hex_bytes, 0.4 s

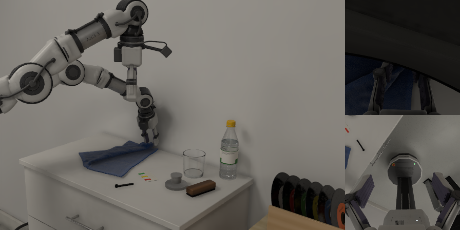R -104 287 1183, 0 100 0, 7 0 -100, 96. L -75 631 1783, 14 93 33, 92 0 -39, 32. Camera 672, 1 28 96, 100 -2 0

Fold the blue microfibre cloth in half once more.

7FE8018008008008000006595B15CA7DC6CC8D2AA0
